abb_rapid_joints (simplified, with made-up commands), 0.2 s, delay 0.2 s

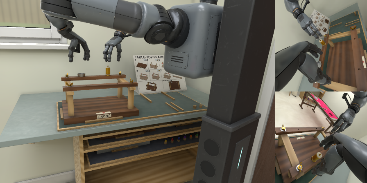R joints 69 20 -42 75 95 -84 -48, 565 105 278, -4 6 -100, -31 95 7, 73, tips 16 2 124, 28 92 125, 6 92 125, -13 40 66. L joints 45 96 -39 108 126 -65 -48, 518 326 298, 0 1 -100, -36 93 1, 79, tips 17 1 123, 28 -95 125, 6 -95 125, -13 -40 67. Torso joints 710. Base. Camera -418 671 432, 76 -58 -29, -60 -80 4
T_ROB_R: MoveAbsJ [69.5,20.1,-42.5,75.1,95.2,-84.0,-47.6], v10, fine, tool0;
T_ROB_R: g_MoveTo 72.8;
T_ROB_R: Set_thumb [16.3,2.4,123.5];
T_ROB_R: Set_index [27.7,91.7,124.8];
T_ROB_R: Set_middle [5.6,91.8,124.7];
T_ROB_R: Set_ring [-13.1,40.3,66.3];
T_ROB_L: MoveAbsJ [44.9,96.1,-38.6,107.7,126.4,-65.3,-48.0], v10, fine, tool0;
T_ROB_L: g_MoveTo 78.6;
T_ROB_L: Set_thumb [17.0,0.5,123.5];
T_ROB_L: Set_index [27.9,-94.5,124.6];
T_ROB_L: Set_middle [5.6,-94.5,124.7];
T_ROB_L: Set_ring [-13.1,-40.1,66.6];
Set_torso [710.2];
Set_base [0.0,0.0,0.0];

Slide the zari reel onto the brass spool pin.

T_ROB_R: MoveAbsJ [58.7,40.0,-36.3,98.3,96.3,-83.3,-34.2], v500, fine, tool0;
T_ROB_R: g_MoveTo 79.9;
T_ROB_R: Set_thumb [16.4,-1.6,123.4];
T_ROB_R: Set_index [27.7,94.4,124.7];
T_ROB_R: Set_middle [5.6,95.2,124.6];
T_ROB_R: Set_ring [-13.3,40.4,66.2];
T_ROB_L: MoveAbsJ [54.8,93.6,-38.8,111.9,124.3,-68.5,-35.7], v200, fine, tool0;
T_ROB_L: g_MoveTo 79.7;
T_ROB_L: Set_thumb [17.1,1.3,123.4];
T_ROB_L: Set_index [28.0,-95.0,124.5];
T_ROB_L: Set_middle [5.6,-95.1,124.7];
T_ROB_L: Set_ring [-13.4,-40.8,65.9];
Set_torso [709.0];
